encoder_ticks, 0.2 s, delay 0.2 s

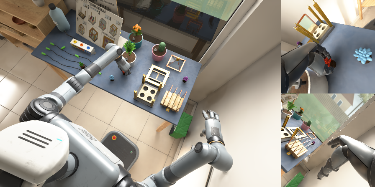R joints 5 14 21 132 42 -89 -24, 513 -330 1160, 31 6 -95, 85 43 30, 96, tips 17 -13 122, 29 106 123, 6 107 125, -18 107 121. L joints 29 29 -12 64 65 -83 -89, 585 287 887, 8 7 -99, 1 100 7, 28, tips 16 -23 124, 25 -68 125, 6 -68 125, -13 -40 67. Torso joints 817. Base. Camera 209 -131 1924, 28 19 -94, 62 -79 3
2101,2211,2290,3553,2524,1034,1774,96,17,-13,122,29,106,123,6,107,125,-18,107,121,2376,2374,1912,2775,2792,1103,1033,28,16,-23,124,25,-68,125,6,-68,125,-13,-40,67,817,0,0,2048

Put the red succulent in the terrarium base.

2100,2210,2291,3554,2524,1033,1774,96,17,-13,122,29,106,124,6,107,125,-18,107,121,2366,2385,1921,2822,2794,1080,1061,10,18,-39,120,25,-61,123,6,-61,122,-13,-40,64,817,0,0,2048
